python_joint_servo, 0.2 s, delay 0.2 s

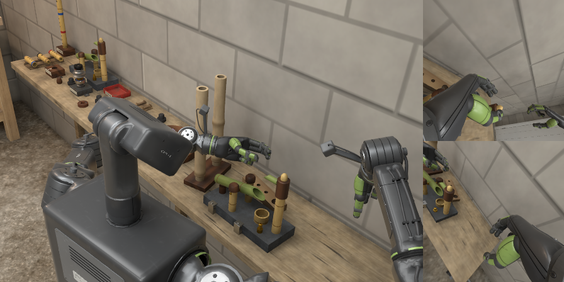R joints 114 67 -83 107 92 -84 28, 461 -298 311, -4 0 -100, 97 23 -4, 46, tips 15 16 124, 24 77 125, 6 77 125, -10 40 66, -22 39 60. L joints 65 45 -66 97 131 -21 46, 542 23 263, -17 -98 9, -95 19 23, 38, tips 15 -20 124, 23 -73 125, 6 -74 125, -10 -40 66, -22 -39 59. Torso joints 343. Base. Camera -389 -515 971, 67 52 -53, 63 -78 4
right.servo_j([1.994, 1.177, -1.442, 1.865, 1.605, -1.474, 0.486])
right.gripper.move(0.046)
right.move_thumb(0.015, 0.016, 0.124)
right.move_index(0.024, 0.077, 0.125)
right.move_middle(0.006, 0.077, 0.125)
right.move_ring(-0.010, 0.040, 0.066)
right.move_little(-0.022, 0.039, 0.060)
left.servo_j([1.132, 0.794, -1.157, 1.689, 2.293, -0.359, 0.804])
left.gripper.move(0.038)
left.move_thumb(0.015, -0.020, 0.124)
left.move_index(0.023, -0.073, 0.125)
left.move_middle(0.006, -0.074, 0.125)
left.move_ring(-0.010, -0.040, 0.066)
left.move_little(-0.022, -0.039, 0.059)
torso.move(0.343)
base.move(0.000, 0.000, 0.000)

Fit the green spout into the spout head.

right.servo_j([1.994, 1.177, -1.442, 1.864, 1.604, -1.474, 0.485])
right.move_index(0.024, 0.078, 0.126)
right.move_little(-0.021, 0.039, 0.060)
left.servo_j([1.162, 0.997, -1.128, 1.867, 2.350, -0.382, 0.860])
left.gripper.move(0.039)
left.move_index(0.023, -0.074, 0.125)
left.move_little(-0.021, -0.039, 0.059)
